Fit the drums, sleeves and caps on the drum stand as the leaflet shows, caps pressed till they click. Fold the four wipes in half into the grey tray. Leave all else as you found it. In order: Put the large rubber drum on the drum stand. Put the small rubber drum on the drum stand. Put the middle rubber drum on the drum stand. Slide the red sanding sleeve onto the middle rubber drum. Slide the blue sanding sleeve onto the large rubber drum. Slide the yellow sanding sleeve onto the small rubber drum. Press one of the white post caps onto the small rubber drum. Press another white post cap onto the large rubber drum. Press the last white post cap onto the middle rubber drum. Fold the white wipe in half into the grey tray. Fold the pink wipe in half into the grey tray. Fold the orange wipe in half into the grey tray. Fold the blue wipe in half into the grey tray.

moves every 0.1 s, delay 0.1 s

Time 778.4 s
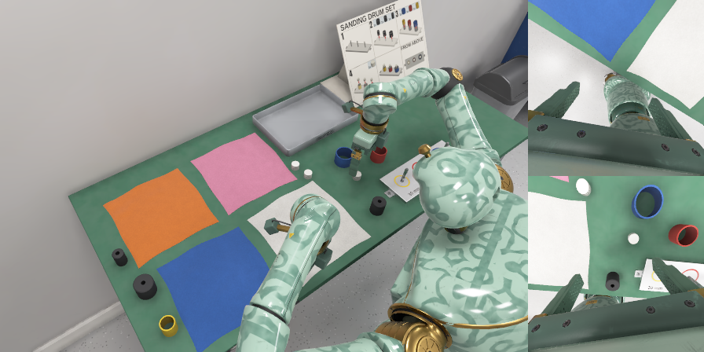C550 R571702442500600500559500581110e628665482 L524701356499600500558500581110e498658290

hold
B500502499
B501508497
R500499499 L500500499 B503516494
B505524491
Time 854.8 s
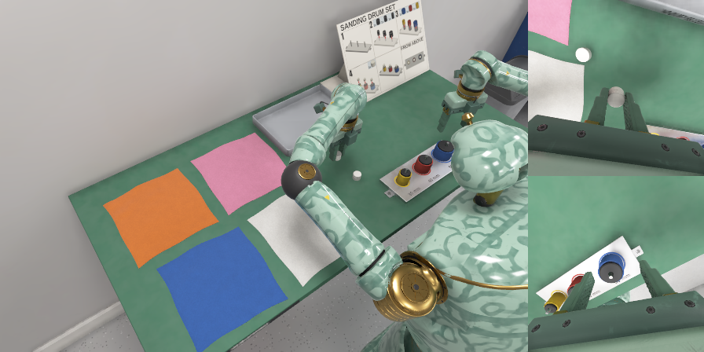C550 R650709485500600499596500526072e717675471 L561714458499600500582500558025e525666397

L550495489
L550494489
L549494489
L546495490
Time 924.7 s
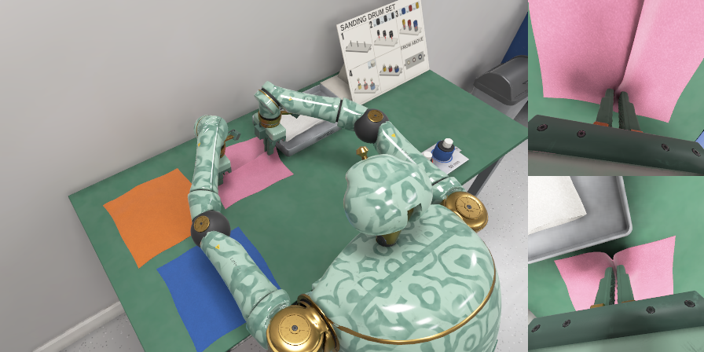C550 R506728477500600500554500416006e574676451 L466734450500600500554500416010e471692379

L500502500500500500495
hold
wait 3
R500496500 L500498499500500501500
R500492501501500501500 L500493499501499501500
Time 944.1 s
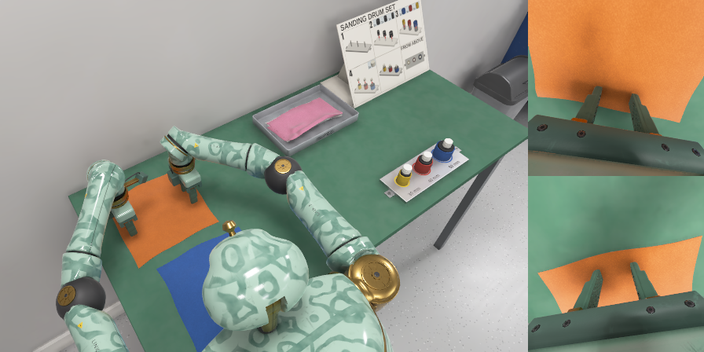C550 R446734436500600500558500419045e514678409 L406733407500600500558500419045e409691335

R501504499 L501504500
hold
hold
R500502500500500500490 L501502500499499500490
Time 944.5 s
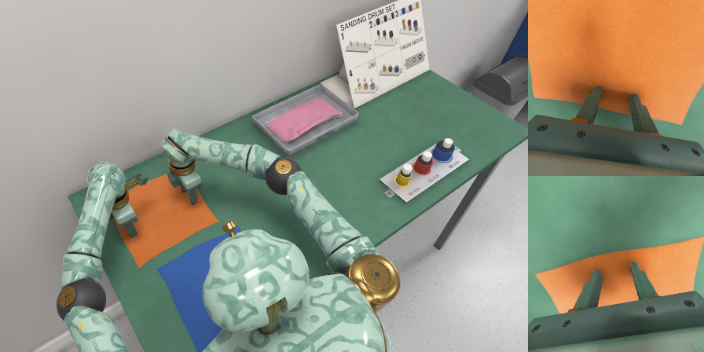C550 R446735436500600500558500419045e514679409 L406734407500600500558500419045e409691335

hold
L501502500500500500500
hold
hold
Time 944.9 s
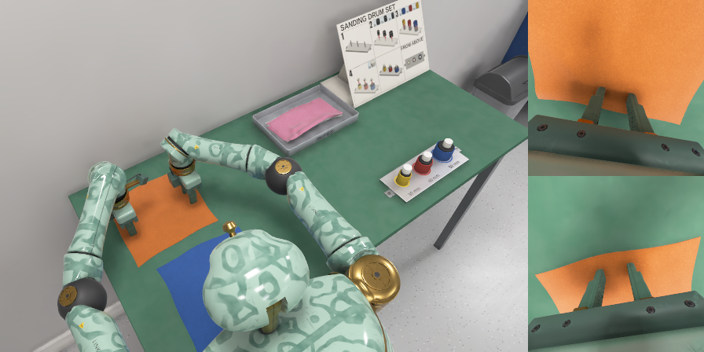C550 R446735436500600500558500419036e514679409 L406734407499600500558500419035e409691336

R500502501500500500490 L501502500500500500490
hold
hold
R501502501500500500490 L500502500500500499490
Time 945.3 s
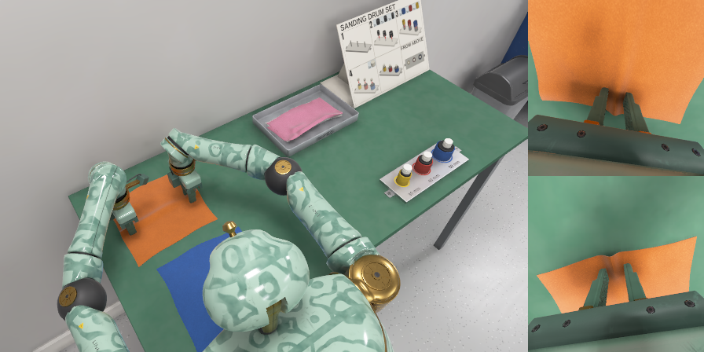C550 R446735436500600500558500419026e514679409 L407734407499600500558501419026e409691336

hold
hold
R500502500500500500492 L500502500500500500492
R500502500500500500492 L500502500500500500492
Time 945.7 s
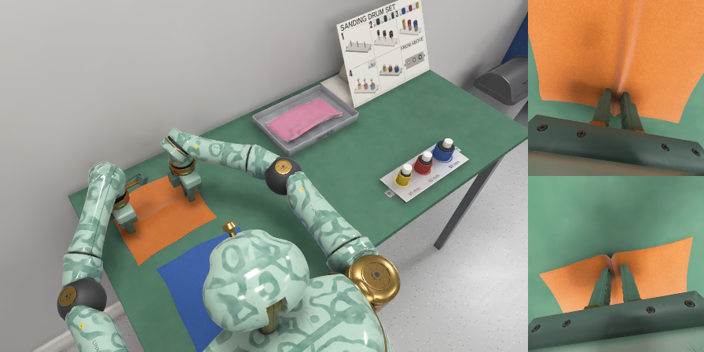C550 R447735436500600500558500419008e514679409 L407734407500600500558500419007e409691336

R500502501500500500495 L500502499500500500495
hold
hold
hold
R501498500501500500500 L500498500
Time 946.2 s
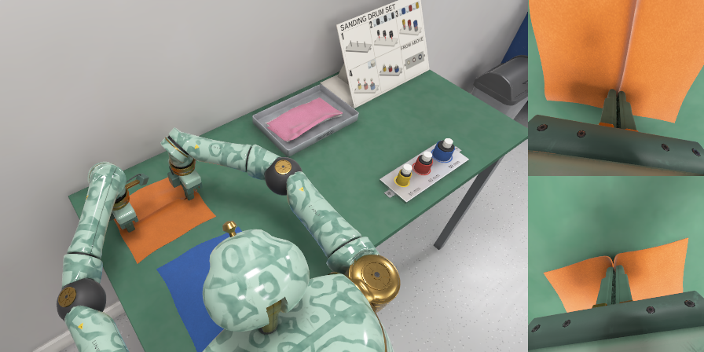C550 R446735436500600500558500419003e514679409 L407734407500600501558501419002e409691335

R501493500502500500490 L500493500500500501500
R501485500502500501500 L500484500502500502500
R501477500502500502500 L500477499503500502500
R501474499503500502500 L500474499503500502500
